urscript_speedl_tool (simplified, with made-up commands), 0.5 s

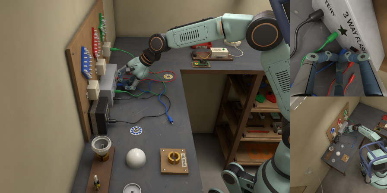R -90 577 847, -60 80 7, -30 -31 90, 0, tips 0 -9 134, 5 3 131, -7 6 135. Base. Camera 1452, 0 60 80, 100 0 0

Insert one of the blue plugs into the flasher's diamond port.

speedl(in_tool([0.016, 0.007, 0.015, 0.00, 0.00, 0.00]), a=5)
rq_move(248)
set_thumb([0.000, 0.007, -0.007])
set_index([-0.008, -0.007, -0.010])
set_middle([0.009, -0.005, -0.011])
set_base([0.000, 0.000, 0.000])
